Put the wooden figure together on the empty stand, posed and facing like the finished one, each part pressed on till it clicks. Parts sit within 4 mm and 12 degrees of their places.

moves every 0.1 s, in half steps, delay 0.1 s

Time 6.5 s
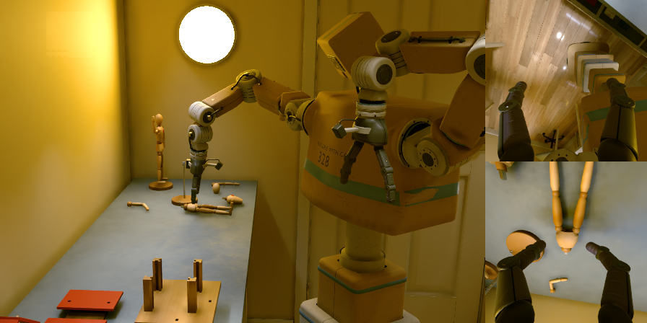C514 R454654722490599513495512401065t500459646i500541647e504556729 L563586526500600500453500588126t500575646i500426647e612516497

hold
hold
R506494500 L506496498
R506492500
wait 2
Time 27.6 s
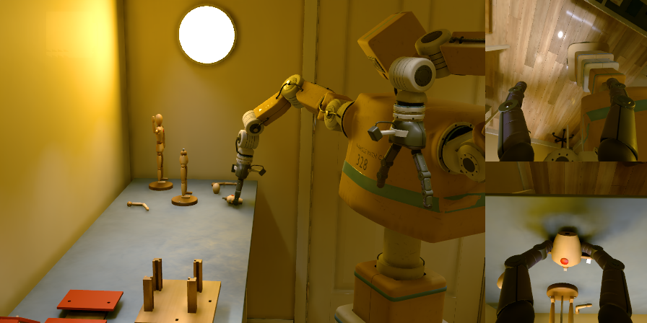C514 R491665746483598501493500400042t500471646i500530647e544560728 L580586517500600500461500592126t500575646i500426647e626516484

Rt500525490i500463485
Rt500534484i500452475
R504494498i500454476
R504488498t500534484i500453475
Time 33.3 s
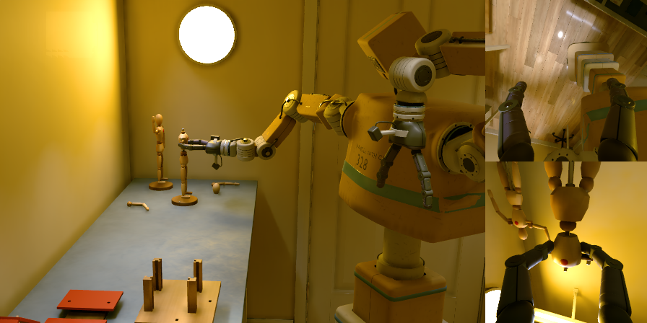C514 R442613751403496525475501403037t500474645i500527646e546574730 L580586517500600500461500592126t500575646i500426647e626516484

R504504500
R502502498
R502502498
hold
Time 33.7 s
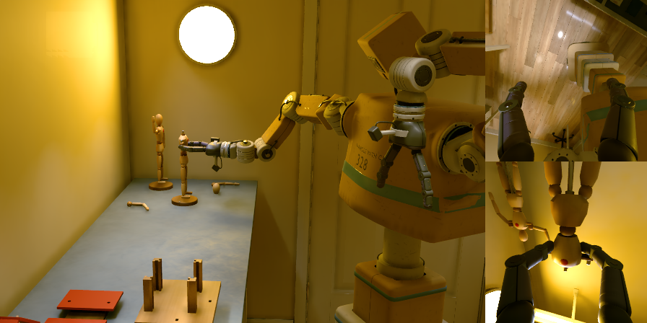C514 R442614751403496525475500403037t500474645i500527646e545575729 L580586517500600500461500592126t500575646i500426647e626516484

hold
Rt500525490i500463483
Rt500509498i500486497
Rt500499500i500501500
Rt500497500i500503500
Rt500496500i500504500
Rt500488500i500511500
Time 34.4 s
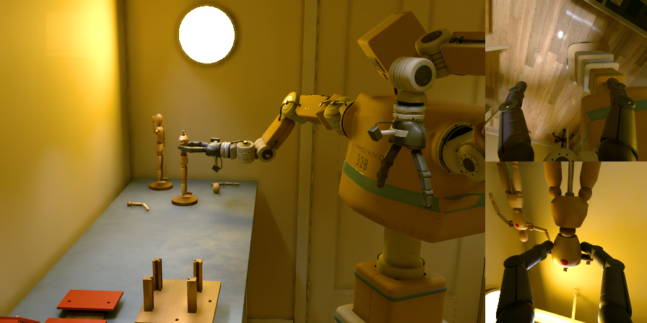C514 R442615751403496525475500403043t500471645i500530646e545575729 L580586517500600500461500592126t500575646i500426647e626516484

hold
Rt500493500i500507500
Ri500502500
hold
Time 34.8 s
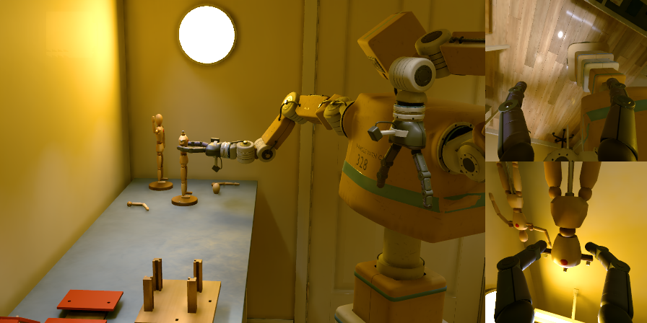C514 R442615751403496525475500403062t500460645i500539646e545575729 L580586517500600500461500592126t500575646i500426647e626516484

hold
R506496498
R510496498
R514496497
R518496495
R524498493
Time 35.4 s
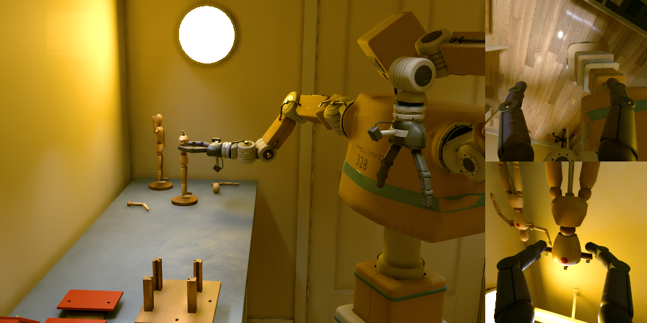C514 R443615751403496525475500403062t500460645i500539646e545574729 L580586517500600500461500592126t500575646i500426647e626516484

R526498493
R522496495
R516496495
hold
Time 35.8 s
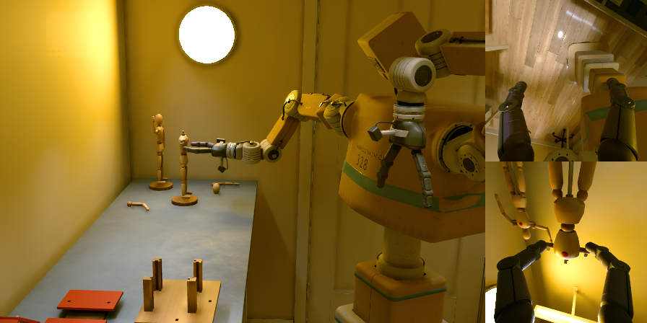C514 R448615750403496525475500403062t500460645i500539646e547573730 L580586517500600500461500592126t500575646i500426647e626516484

R506496498
hold
hold
hold
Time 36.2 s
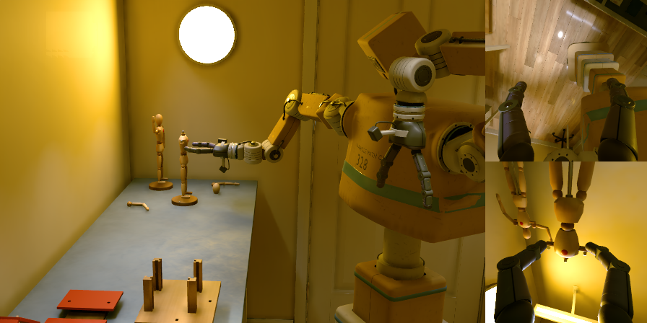C514 R449615749403496525475501403062t500460645i500539646e547573730 L580586517500600500461500592126t500575646i500426647e626516484

R508492498
R514488495500498500500
R518476495500496500500
R518466497500492500500
R508458502500488500500
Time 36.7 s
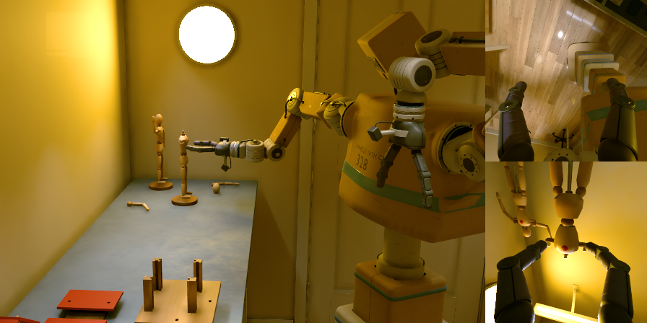C514 R451613749403496524476500403062t500460645i500539646e550570731 L580586517500600500461500592126t500575646i500426647e626516484

R494454506500486502500
R478456509500484502500
R468466509500482500500
R468478507500486500500
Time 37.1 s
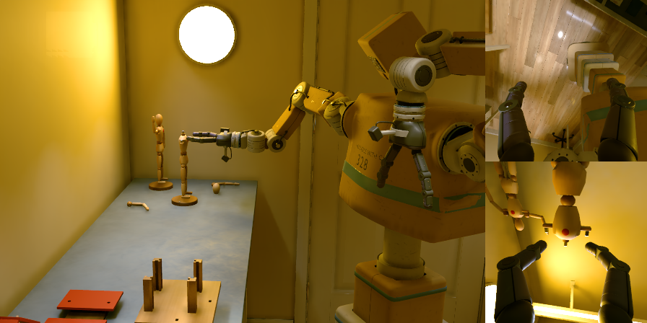C514 R449605750401496514486500401062t500460645i500539646e553566732 L580586517500600500461500592126t500575646i500426647e626516484

R474488505498492500500
R484498503500496500500
R490506500500498500500
R496510498
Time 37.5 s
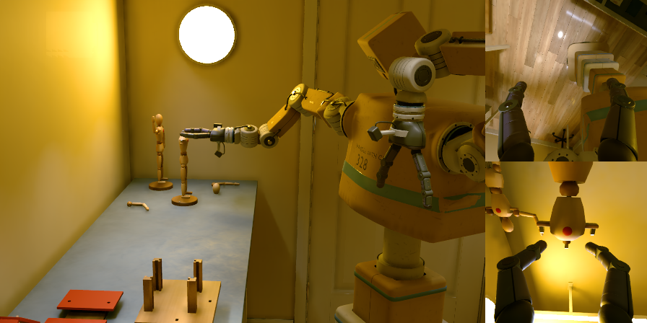C514 R443602751400496506494500400062t500460645i500539646e551568731 L580586517500600500461500592126t500575646i500426647e626516484

R502508498
R504508498
R502510500
R502508500
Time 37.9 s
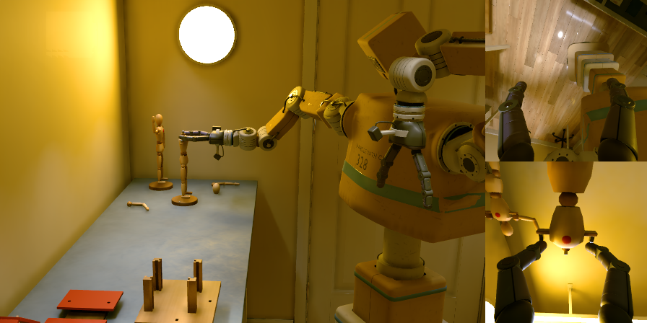C514 R442605751400496506494500400062t500460645i500539646e549571731 L580586517500600500461500592126t500575646i500426647e626516484

R502510498t500499501
R502512498
R502514500
R502518500
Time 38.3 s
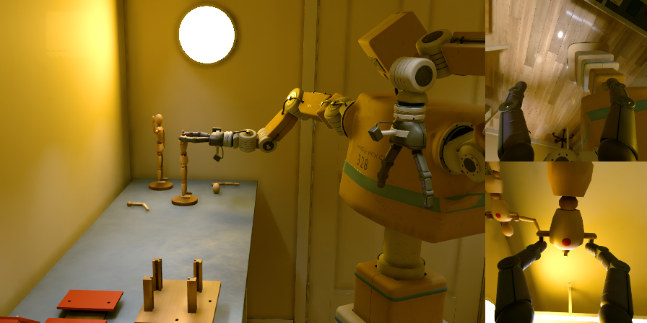C514 R442606751400495506494500400063t500460646i500539646e547572730 L580586517500600500461500592126t500575646i500426647e626516484

R502520500
hold
R500518500i500500501
R500510500
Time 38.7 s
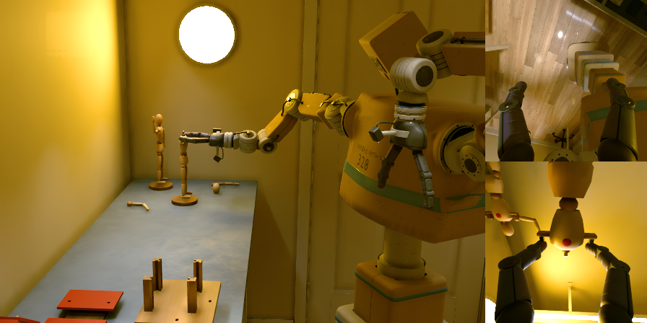C514 R443606751400494506494500400063t500460646i500540646e547573730 L580586517500600500461500592126t500575646i500426647e626516484

R500500500
R500488500
R502478500i500499500
R504476498
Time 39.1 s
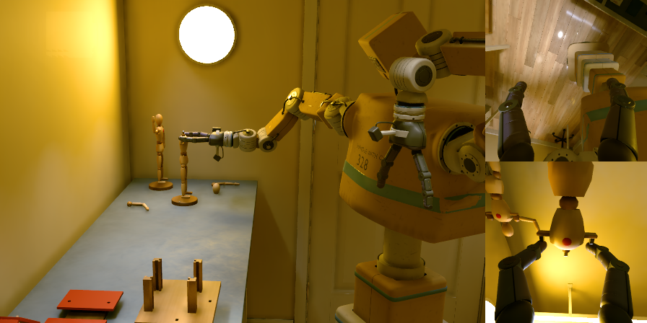C514 R442606751400496506494500400063t500460646i500540647e548571731 L580586517500600500461500592126t500575646i500426647e626516484

R506480498
R504486498i500500499
hold
R502496498
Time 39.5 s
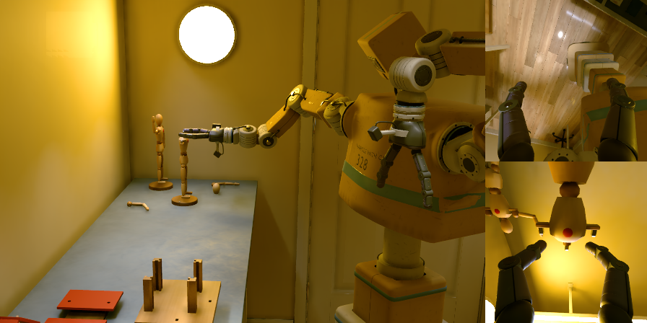C514 R442602751400496506494500400063t500460646i500539647e550569731 L580586517500600500461500592126t500575646i500426647e626516484

hold
hold
Rt500495501i500505501
Rt500484503i500516503
Rt500475502i500527502
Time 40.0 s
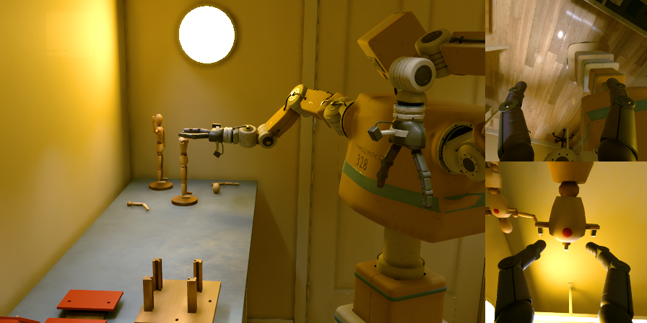C514 R442602751400496506494500400068t500457647i500542647e550569731 L580586517500600500461500592126t500575646i500426647e626516484

Rt500473498i500528499
Rt500482497i500520497
Rt500490497
Rt500496499i500504499
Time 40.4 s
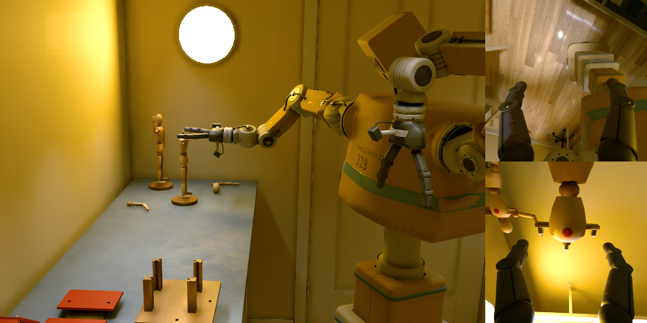C514 R442602751400496506494500400126t500428647i500572647e550569731 L580586517500600500461500592126t500575646i500426647e626516484

hold
hold
R510488500t500506500i500494500
R518478497t500513500i500488500
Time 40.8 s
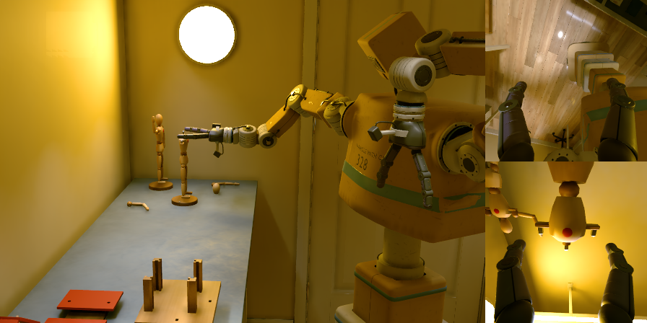C514 R442602751400496506494500400126t500425646i500574647e550569731 L580586517500600500461500592126t500575646i500426647e626516484

R530466497t500512500i500488500e532476509
R538456496t500510500i500489500e545472510
R542452496t500506500i500489500e546462506
R540454496t500505500i500489500e540462502
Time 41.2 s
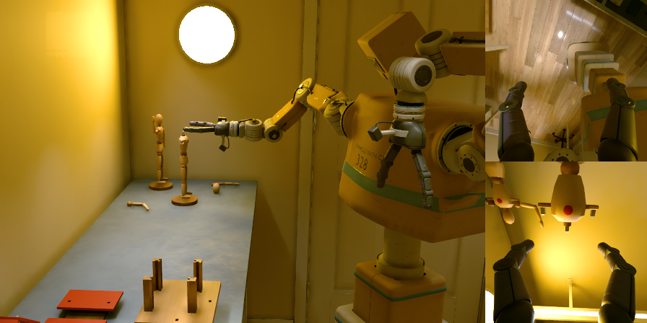C514 R449595751400496507493500400102t500440646i500559647e557564733 L580586517500600500461500592126t500575646i500426647e626516484

R530462497t500505500i500489500
R520474497t500506499i500489498
R512484497t500507500i500489494
Rt500508500i500488489
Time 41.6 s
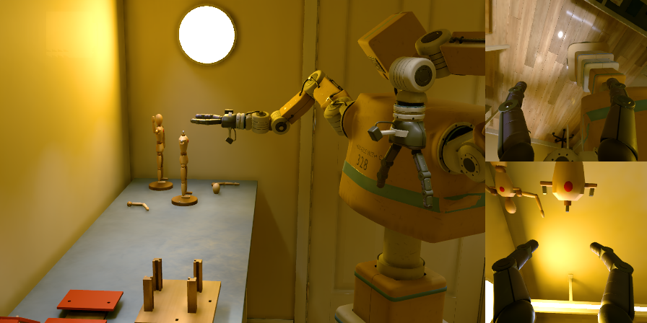C514 R454589750400496507493500400081t500447646i500545646e564557733 L580586517500600500461500592126t500575646i500426647e626516484

Rt500508499i500487486
Rt500508495i500489489
Rt500508492i500490494
Rt500509490i500491498 B501497500
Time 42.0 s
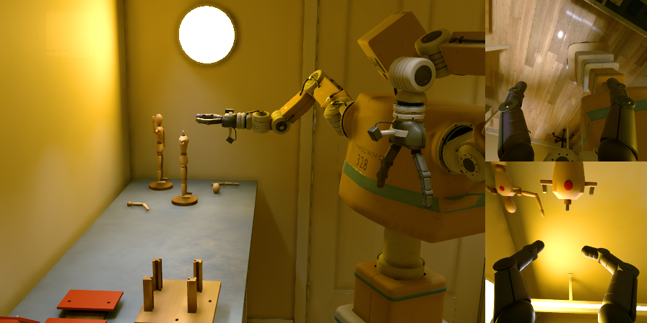C514 R454589750400496506494500400055t500458643i500530632e565556733 L580586517500600500461500592126t500575646i500426647e626516484

Rt500512488i500494499 B504487499
Rt500510492i500495500 B508475497
Rt500507495i500495500 B511463495
Rt500505499 B514454494
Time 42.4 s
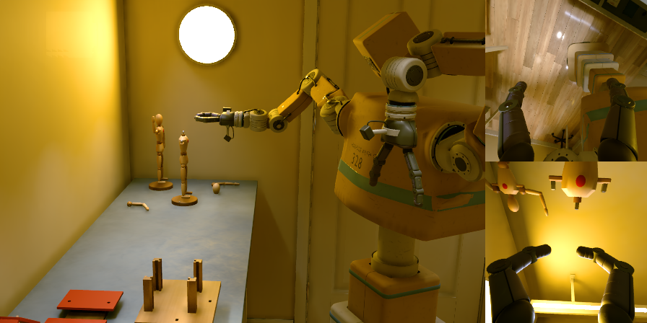C514 R451588756400496507493500400035t500471631i500522631e561557738 L575586522500600501462500592126t500575646i500426647e622516489

Rt500505500 B517446494
Rt500506500 B518442493
Rt500505499i500497499 B519440493
Rt500508496i500489494 B518442493
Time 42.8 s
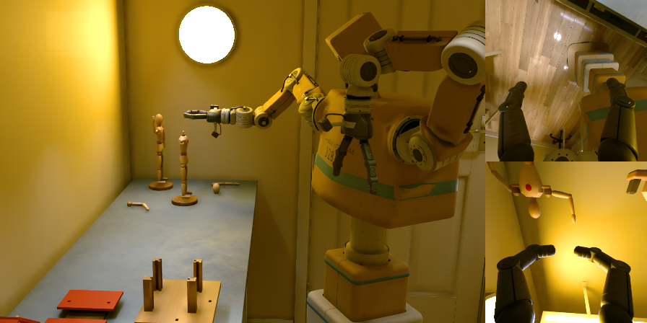C514 R437589779400496509491500400025t500477630i500519631e549557757 L557586543500600500464500593126t500575646i500426647e605516506

Rt500501499i500496498 B516447494
Rt500506498i500491496 B515452494
Rt500499502i500507503 B512462495
Rt500499502 B508473497
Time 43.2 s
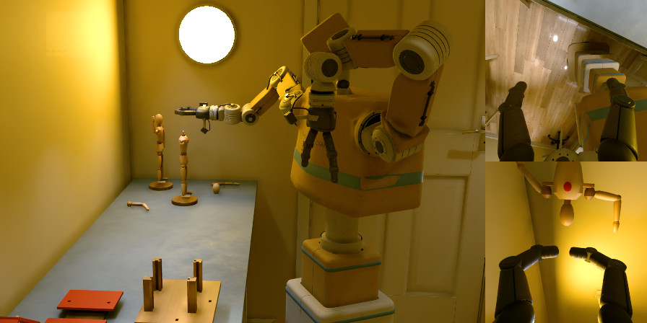C514 R426589800401496511489500401012t500483628i500511627e537556776 L541586562500600500465500594126t500575646i500426647e588517525

R506492495 B504486499
hold
Ri500501501
hold
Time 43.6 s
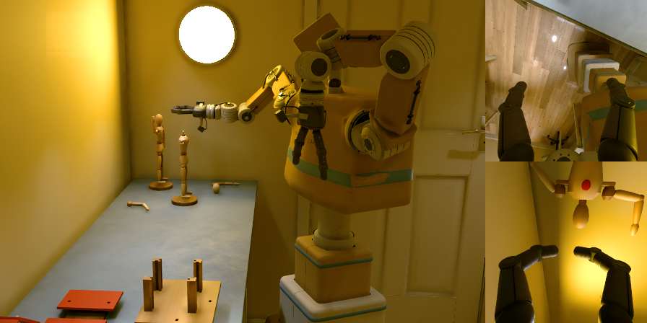C514 R424588805401496511489500401022t500480630i500519630e533556782 L538586566500600500466500594126t500575646i500426647e583517530

hold
hold
hold
hold
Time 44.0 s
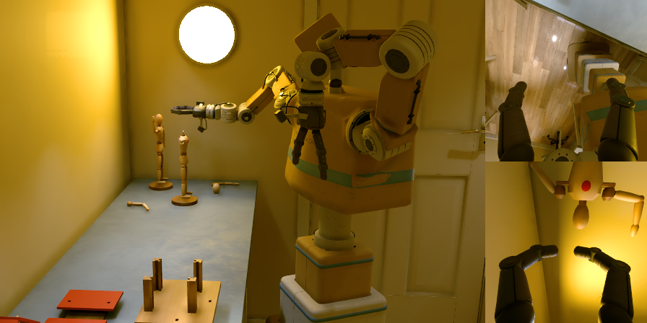C514 R423589805401496511489500401022t500480630i500519631e533557782 L537586566501600500465500594126t500575646i500426647e582516531

hold
hold
R502496500
R506490499501500492500
R510486497504500484500
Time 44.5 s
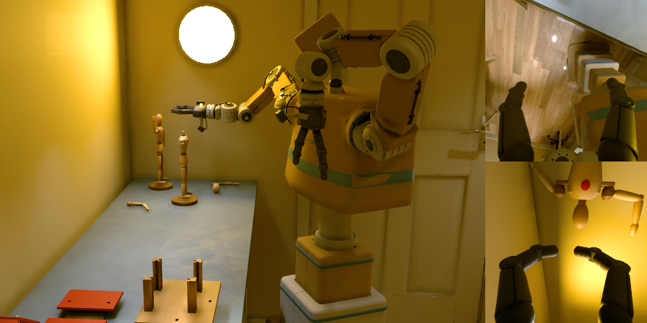C514 R423589805401496511489500401022t500480630i500519631e533556782 L537586566500600500466500594126t500575646i500426647e582516531

R514494497509502471500
R518510498512502457500
R524528502513498447500
R530542501514496440500
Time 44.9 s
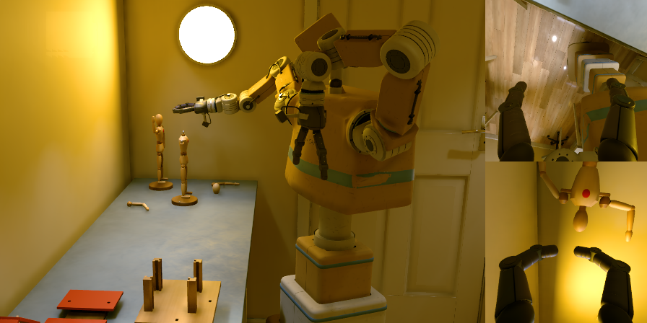C514 R425589805402516513489508401022t500480630i500519631e537546779 L538586566500600500466500594126t500575646i500426647e582516531

R532550503514494436500
R532552503514492436500
R532554503512490437500
R534556503510488439500
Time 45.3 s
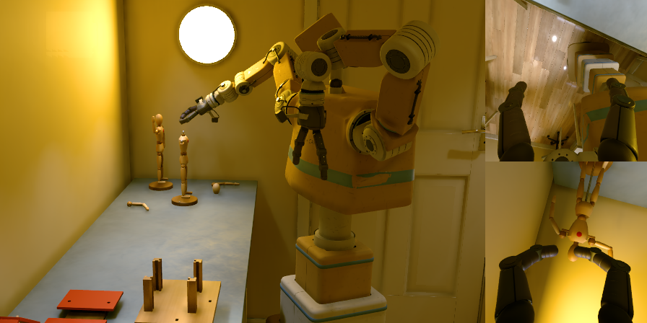C514 R432601806418556512500522402022t500480630i500519631e532533773 L537586566500600500466500594126t500575646i500426647e582516531

R539556504509488441500
R543558504507486441500
R551560503503484443500
R557560505503484447500
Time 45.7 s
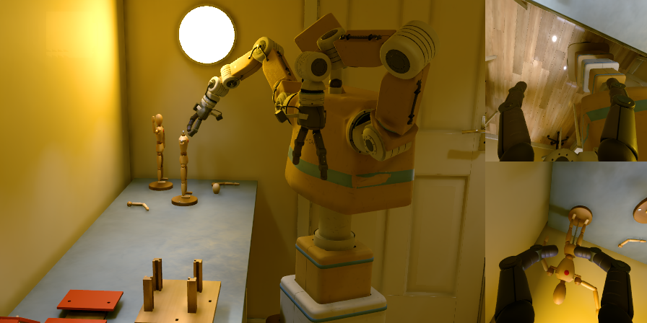C514 R441616807450586511520524405022t500480630i500519631e517529767 L537586566500600500466500594126t500575646i500426647e582516531

R567562506501486450500
R575564505500486454500
R581564506498486458500
R587570508496488460500
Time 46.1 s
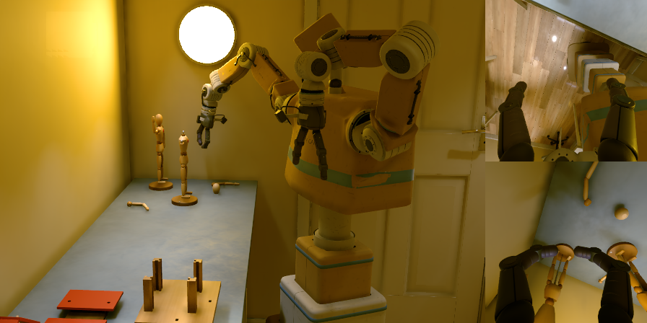C514 R455630808484598508538513408022t500480630i500519631e505534764 L537586566500600500466500594126t500575646i500426647e582516531

R575578507497490468500
R561586504498492476500
R539584504
R518576504e483558512
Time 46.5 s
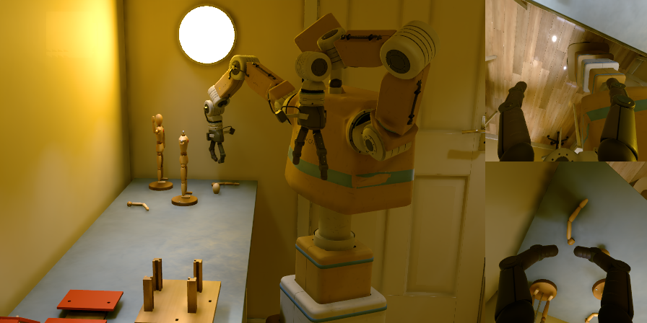C514 R471648810508600505547501412022t500480630i500519631e498545766 L537586566500600500466500594126t500575646i500426647e582516531

R508556501e485546507
R506534499500500500500e495532507
R504516500e503518506
R502506500
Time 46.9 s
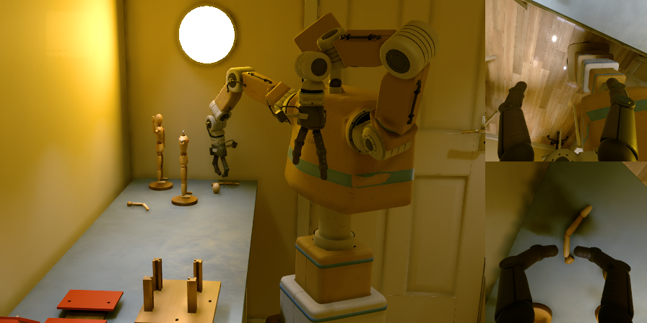C514 R474661810509599504547499412022t500480630i500519631e495554768 L537586566500600500466500594126t500575646i500426647e582516531

R500500498
hold
hold
hold
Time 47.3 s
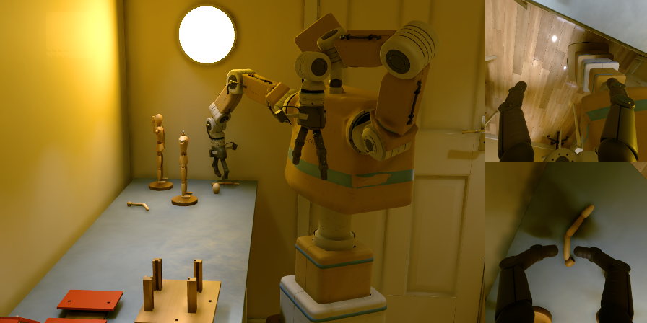C514 R474663810509599504547500412022t500480630i500519631e495556768 L537586566500600500466500594126t500575646i500426647e582516531

R504498500
R504502500
R504506500
R504508500502500500500
R504508500
